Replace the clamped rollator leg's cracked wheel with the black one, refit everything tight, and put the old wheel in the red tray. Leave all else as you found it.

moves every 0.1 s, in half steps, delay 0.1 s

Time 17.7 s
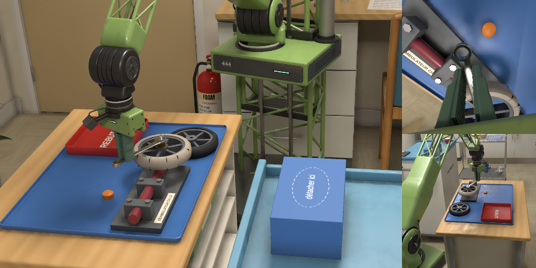C526 R445693599500600501422500562012e482555679

R529500483498470498500
R526500486500474500500
R520500489500480500500
R511500495500490500500
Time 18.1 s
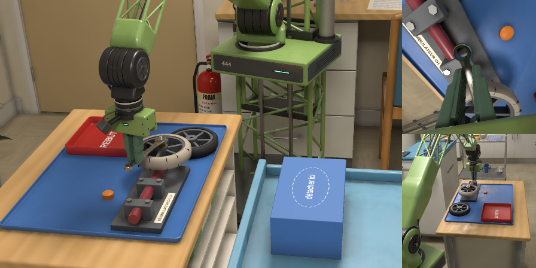C526 R450693596500600500410500544012e485555677

R502500500
hold
hold
R496500501500502500500
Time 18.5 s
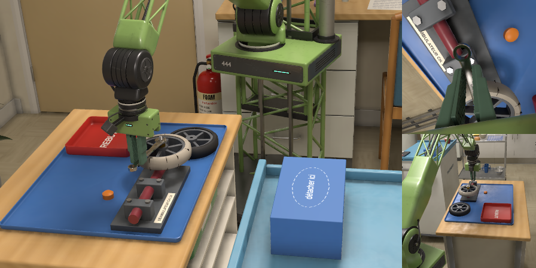C526 R452693595500600500408500540012e486555677

R494500499500506500500
R494500493
R495498485
R495498477
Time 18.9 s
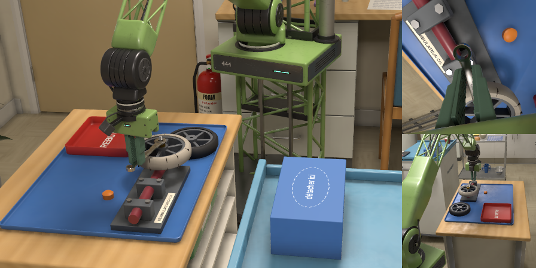C526 R451693595500600500409500542012e486556676

R494496475
R488490482500496500500
R475484491500494500500
R447494493500494500500
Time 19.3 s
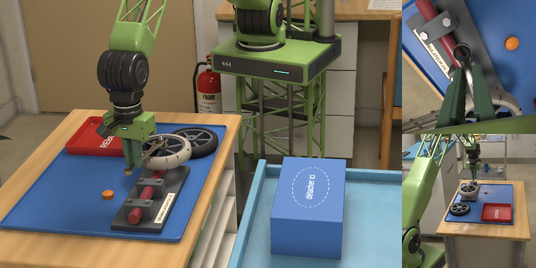C526 R448692590500600500409500541012e484559675

R422510489500494500500
R407528486500492500500
R402538485500490500500
R405548487500492500500
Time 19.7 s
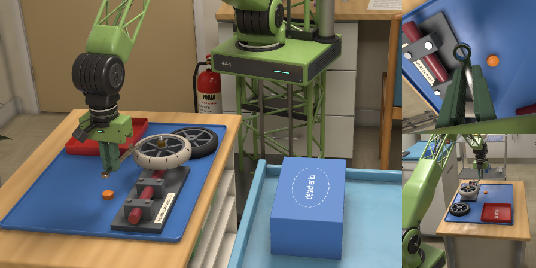C526 R431695587500600500406500535012e472569672

R411558487498492500500
R424566489498492500500
R439570491500492502500
R460566495500490502500
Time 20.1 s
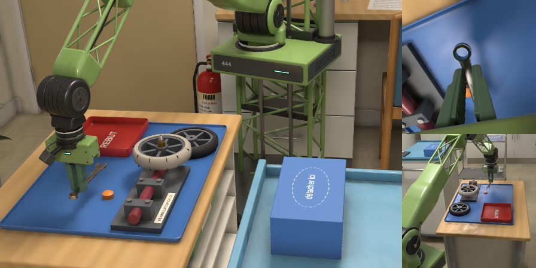C526 R415706585501600500405501530012e463580670

R479556497498490500500
R492540500498494500500
R498526500500496500500
hold
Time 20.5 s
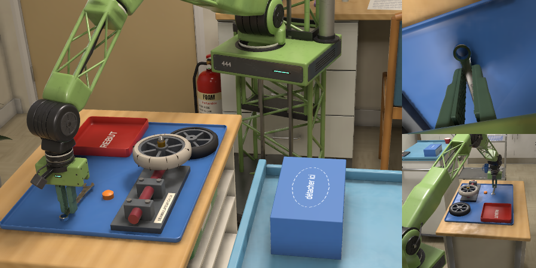C526 R409719584500600499403500524012e458591666

R502502500500498500510
R502500500500500500507
hold
hold
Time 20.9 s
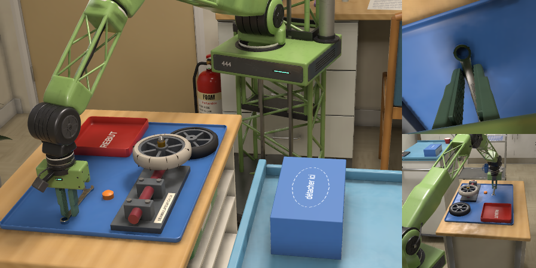C526 R409720584500600500403500523019e458591666

hold
hold
R500486500
R502468502500502500513
R512444510500518500500
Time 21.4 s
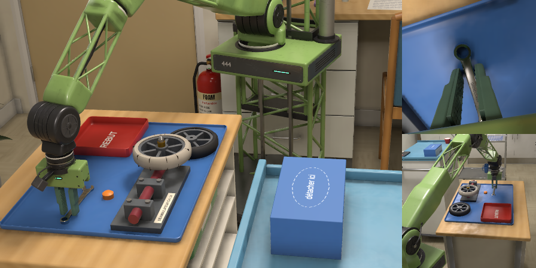C526 R409718584500600500403500523019e458591667

R527430521500538500500
R549428534500556500500
R564434545500570500500
R574444553502574500500
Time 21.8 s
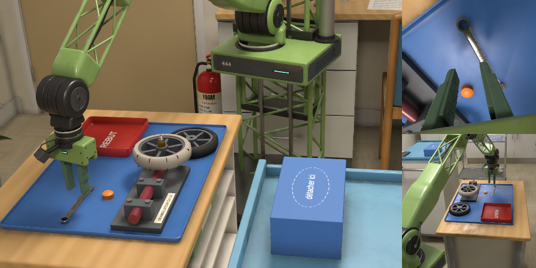C526 R417704590500600499415500553032e463577672

R576450557502574500500
R578458556502576500500
R581462560500576498500
R583468559500576498500
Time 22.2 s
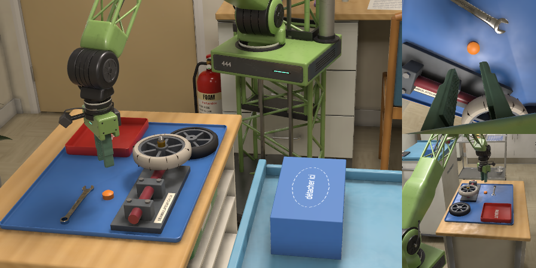C526 R433693602500600500458500591032e474558680

R583470559502576500500
R583474559502574500500
R581478558500574498500
R571484550500576498500
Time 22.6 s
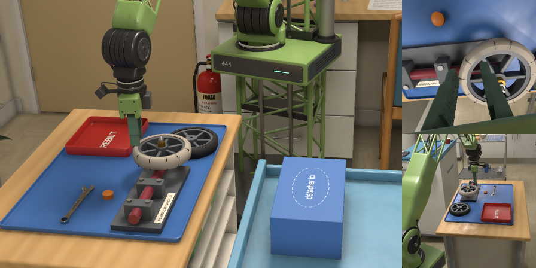C526 R451687615499600499513501599032e485544688

R556492541502574500500
R539498528502562500500
R524502515500548498500
R508504508500528498500
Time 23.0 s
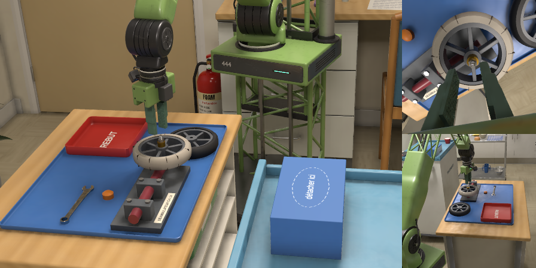C526 R463685623500600499559501581032e493536694

hold
R500500500
hold
R500504500502500500488
R500518498502496500500
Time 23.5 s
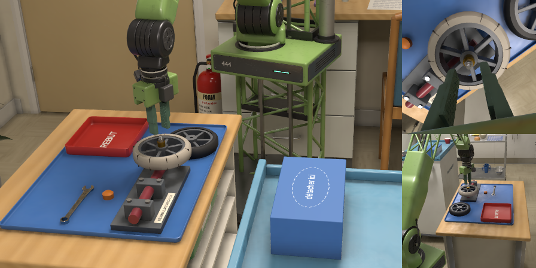C526 R463686623500600499566500575032e493535694

R502532498500492500500
R502536500
R500528500
R500518500
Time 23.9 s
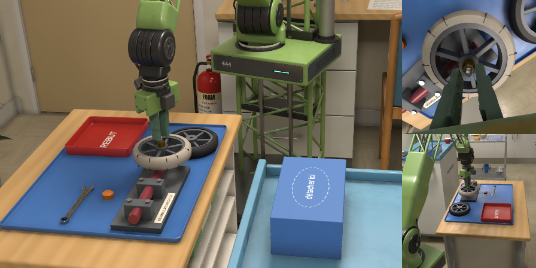C526 R463692623500600500563500578020e492539691

hold
hold
R500500500500500500490
hold
hold
